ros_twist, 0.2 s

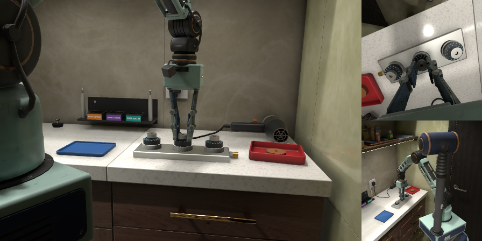R 543 91 925, 0 0 -100, -40 92 0, 25. Base. Camera -93 -360 1107, 80 57 -19, 59 -81 2

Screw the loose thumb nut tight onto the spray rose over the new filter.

twist: {linear: {x: 0.000, y: 0.000, z: 0.010}, angular: {x: 0.00, y: 0.00, z: 0.00}}
gripper: {position: 0.021}
cmd_vel: {linear: {x: 0.000, y: 0.000}, angular: {z: 0.00}}
